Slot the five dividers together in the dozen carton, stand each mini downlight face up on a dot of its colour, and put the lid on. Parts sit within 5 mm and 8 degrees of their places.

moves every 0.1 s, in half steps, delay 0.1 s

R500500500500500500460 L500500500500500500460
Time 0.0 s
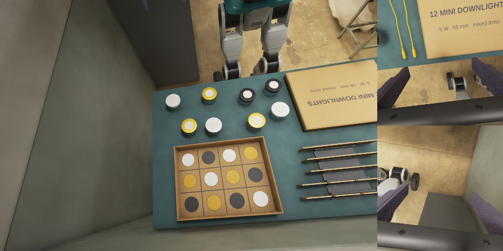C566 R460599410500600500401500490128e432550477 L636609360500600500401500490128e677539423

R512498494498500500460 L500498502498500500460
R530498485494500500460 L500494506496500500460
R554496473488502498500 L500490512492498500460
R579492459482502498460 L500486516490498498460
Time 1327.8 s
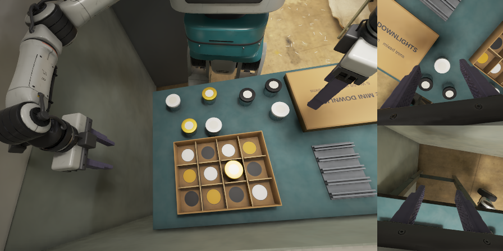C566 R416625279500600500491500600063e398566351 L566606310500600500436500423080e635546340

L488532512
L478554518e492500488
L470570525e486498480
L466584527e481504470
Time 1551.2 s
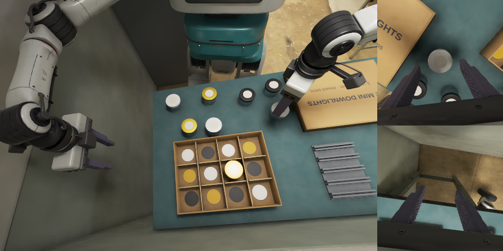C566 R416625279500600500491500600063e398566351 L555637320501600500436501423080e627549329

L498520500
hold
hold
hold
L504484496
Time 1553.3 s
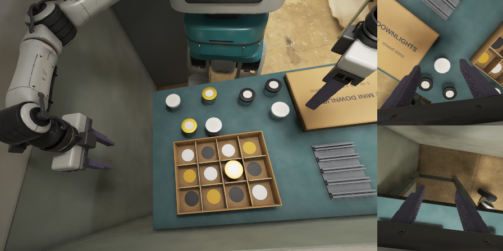C566 R416625279500600500491500600063e398566351 L566608311500600500436500423080e635547340

L470570525e488502480
L466584529e482498474
L466590529e473506464
L470586525e475514462
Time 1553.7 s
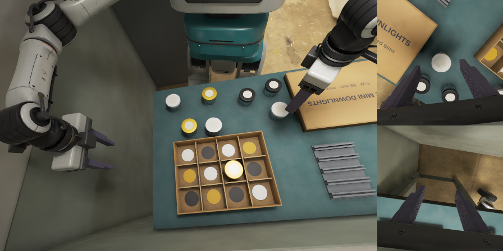C566 R416625279500600500491500600063e398566351 L559624317501600500436500423080e632547335

L478574518e477516468
L488556510
L494538504
L498520500
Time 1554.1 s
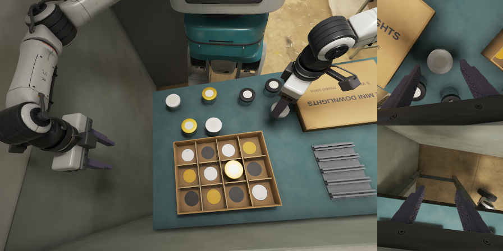C566 R416625279500600500491500600063e398566351 L555639320500600500436500423080e627550328

L500506500
hold
hold
L504484496
L512468490
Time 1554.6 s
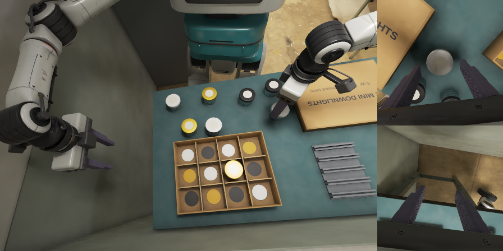C566 R416625279500600500491500600063e398566351 L555641320500600500436500423080e626551327

L520448484
L524430480
L528414478e521482536
L532406473
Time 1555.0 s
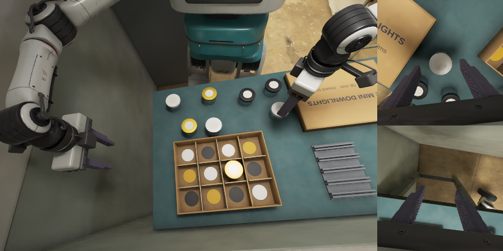C566 R416625279500600500491500600063e398566351 L559630317500600500436500423080e631550333

L530412475
L526426480
L518444484
L512462490
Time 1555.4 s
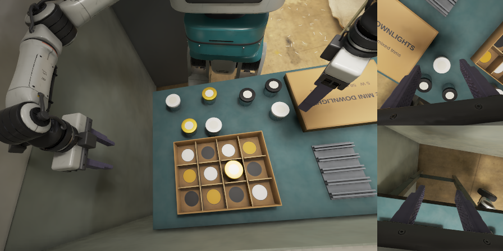C566 R416625279500600500491500600063e398566352 L565611312499600500436499423080e635547340

L506482496
hold
hold
hold
hold
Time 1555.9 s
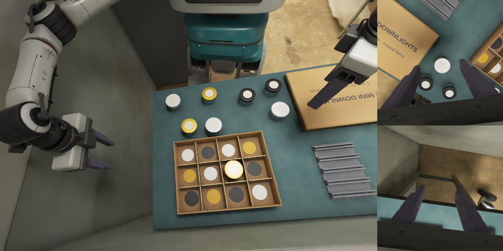C566 R416625279500600500491500600063e398566352 L566606310500600500436500423080e635547340

L494516504
L486532510
L478554518e492500488
L470570525e488500482
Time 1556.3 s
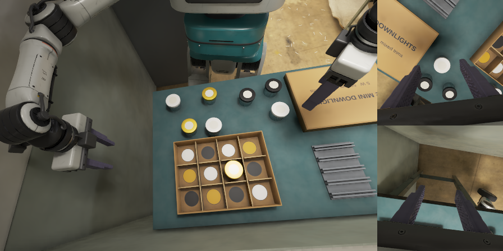C566 R416625279500600500491500600063e398566352 L564611312500600500436500423080e635547339

L466584529e482504472
L464592529
L470586525
L480574518
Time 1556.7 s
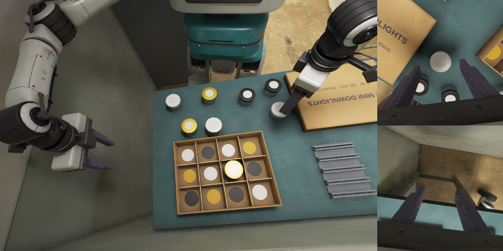C566 R416625279500600500491500600063e398566351 L557630318501600500436500423080e630547333

L488556510
L494538504
L498518500
L500506500
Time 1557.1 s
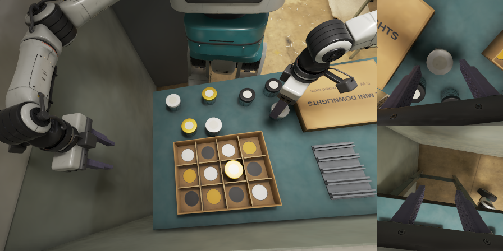C566 R416625279500600500491500600063e398566351 L555641320500600500436500423080e626551327

hold
hold
L504484496
L510466490e512486518
L518446484e523484530
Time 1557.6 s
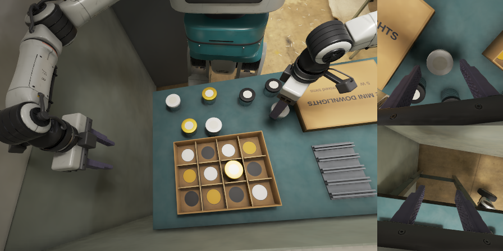C566 R416625279500600500491500600063e398566352 L555640320500600500436500423080e627551328

L524430482e525486536
L530414477
L532406473
L530412475
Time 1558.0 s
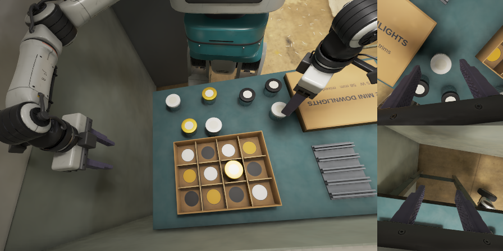C566 R416625279500600500491500600063e398566352 L560625315499600500436499423080e632548336

L526426480
L520446484
L512464488
L506482494
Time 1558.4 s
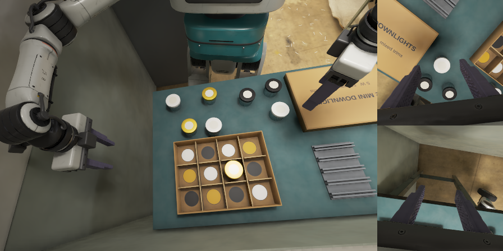C566 R416625279500600500491500600063e398566352 L566608311499600500436500423080e635547340

L502494498
hold
hold
L494516506e498494500
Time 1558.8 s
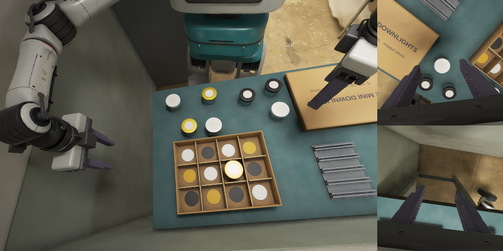C566 R416625279500600500491500600063e398566352 L566606310500600500436500423080e635547340

L486534512
L478552518
L470570525
L466586529
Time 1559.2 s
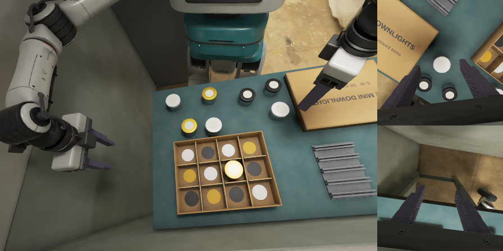C566 R416625279500600500491500600063e398566352 L563614313500600500436500423080e634546339

L464592529e473506462
L470586525e473504464
L480574518e477510470
L488556510e486514478
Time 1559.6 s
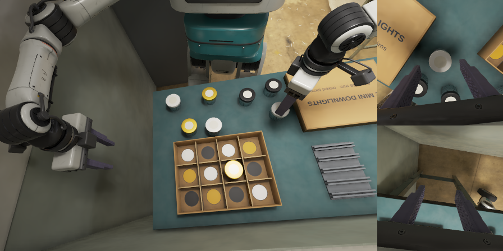C566 R416625279500600500491500600063e398566351 L556634319501600500436500423080e628548331

L494538504e492514486
L498520500
L500506500
hold
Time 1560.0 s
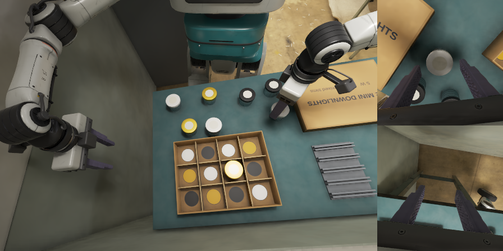C566 R416625279500600500491500600063e398566351 L555641320500600500436500423080e626550327

hold
L506484496
L510466490
L516446484
L524430482
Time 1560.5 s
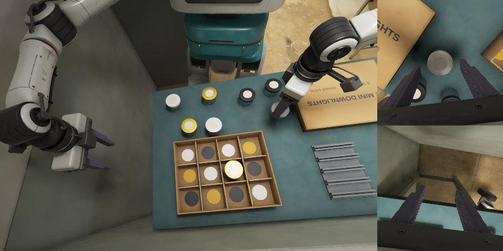C566 R416625279500600500491500600063e398566351 L556637319500600500436500423080e628550329

L530414477
L532406473
L530412475e512482528
L526426480
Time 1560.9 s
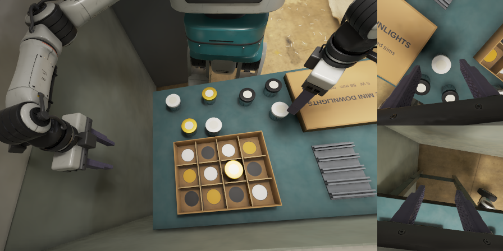C566 R416625279500600500491500600063e398566352 L562619314499600500436499423080e634548337

L520444484
L512464488
L506482494
hold
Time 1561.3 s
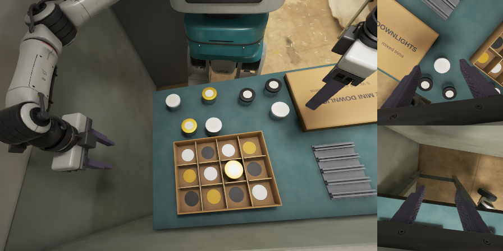C566 R416625279500600500491500600063e398566352 L566606310499600500436500423080e635546341

hold
hold
L494516506
L486534512
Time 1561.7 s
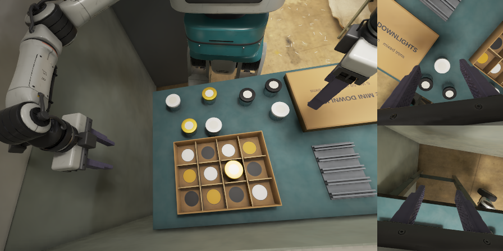C566 R416625279500600500491500600063e398566352 L566606310500600500436500423080e635546341

L478554518
L470570525
L466584529e477502470
L464592529e475502464
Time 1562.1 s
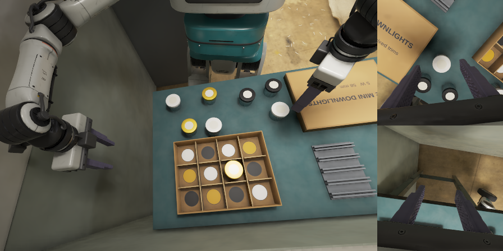C566 R416625279500600500491500600063e398566352 L561619315500600500436500423080e633547337

L470586525e471510462
L478574518e475514466
L488556510e482518476
L496538504e494522488
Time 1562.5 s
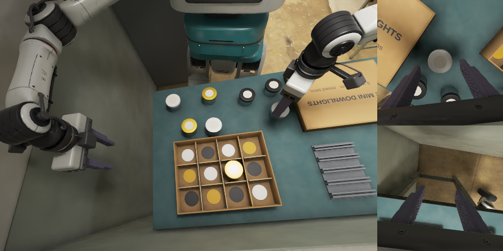C566 R416625279500600500491500600063e398566351 L555637320501600500436500423080e627548329

L498518500e500516496
L498504500
L500500500
hold
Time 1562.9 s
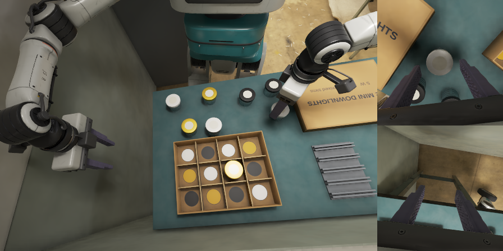C566 R416625279500600500491500600063e398566351 L555641320500600500436500423080e626551327

L502498498
L506484496
L510468492
L518448486
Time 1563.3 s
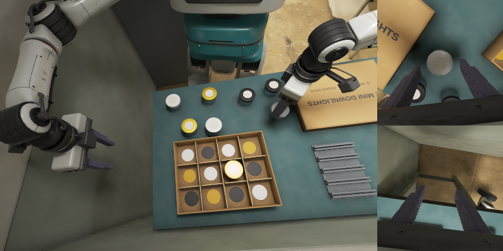C566 R416625279500600500491500600063e398566352 L556638319500600500436500423080e627551328

L524430480
L528414476
L532406473500500498500
L530412477e512482526
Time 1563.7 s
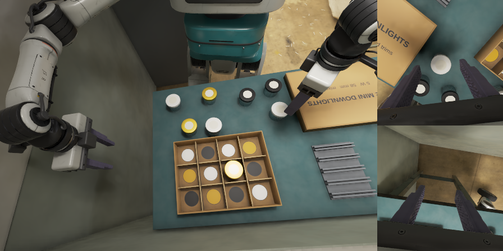C566 R416625279500600500491500600063e398566351 L561622315499600500436499423080e633550335

L526426480e506482518
L518446484e502486510
L512464490
L506482494
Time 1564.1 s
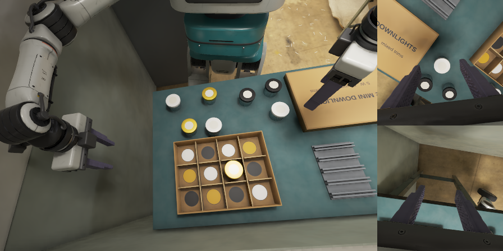C566 R416625279500600500491500600063e398566352 L566607311500600500436500423080e635547340

L502494498
hold
hold
L494516504
L486534510
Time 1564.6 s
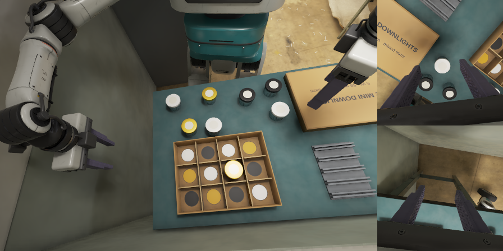C566 R416625279500600500491500600063e398566352 L566606310500600500436500423080e635546340

L478554518
L470570525
L466584529
L465592531e475506464
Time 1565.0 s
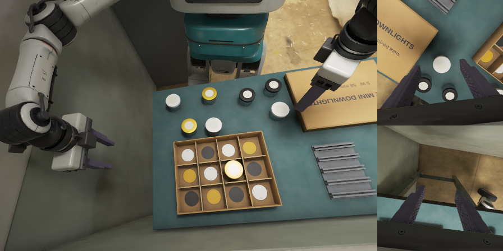C566 R416625279500600500491500600063e398566352 L562617314501600500436500423080e633547337

L470586525e477506466
L478574518e481510470
L488556510
L494538504
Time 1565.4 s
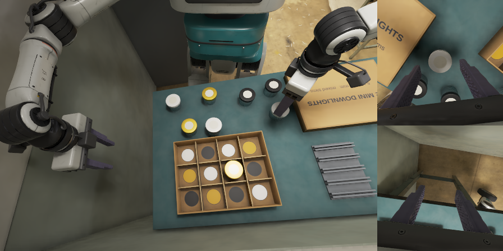C566 R416625279500600500491500600063e398566351 L556635319501600500436500423080e627549329

L498520500
hold
hold
hold
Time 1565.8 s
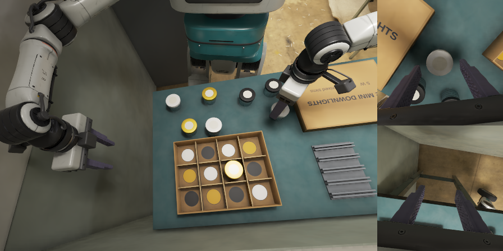C566 R416625279500600500491500600063e398566351 L555641320501600500436500423080e626551327

L504484496
L510466492
L518446486
L524430482
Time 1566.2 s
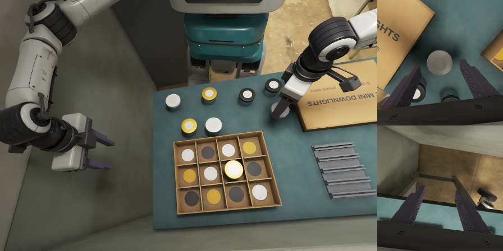C566 R416625279500600500491500600063e398566352 L556637319500600500436500423080e628550329

L530416475
L532406473e525484538
L530412475e517482530
L526424480
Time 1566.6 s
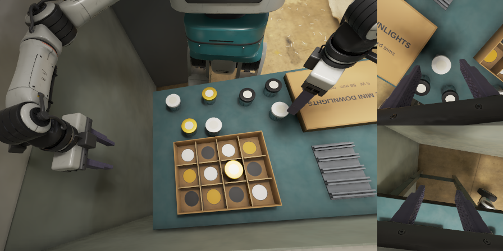C566 R416625279500600500491500600063e398566352 L562619314500600500436500423080e634548337

L520446486
L512464490
L506482494
L502494496500500500500
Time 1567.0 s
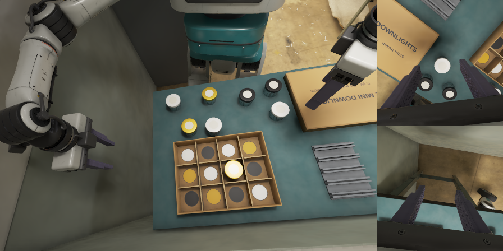C566 R416625279500600500491500600063e398566352 L566606311500600500436500423080e635546340

hold
hold
L492516506
L484534512
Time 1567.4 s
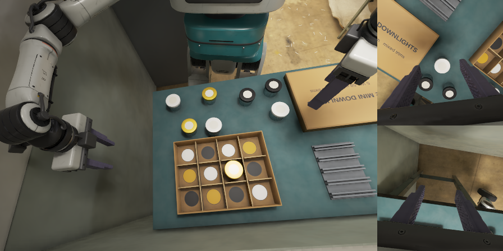C566 R416625279500600500491500600063e398566352 L567606310500600500436500423080e635546340

L478554518
L470570525
L466584529e482502472
L464592529e473502464
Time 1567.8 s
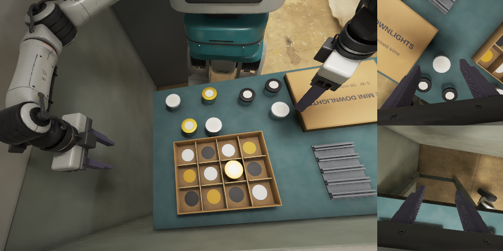C566 R416625279500600500491500600063e398566351 L562617314500600500436500423080e633548337

L470586525e475510464
L480574518e475516468
L488556510
L494538506
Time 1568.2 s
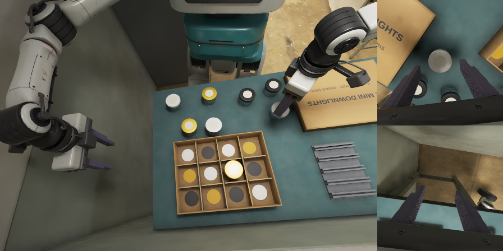C566 R416625279500600500491500600063e398566351 L556635319501600500436500423080e627549329

L498520502
hold
hold
hold
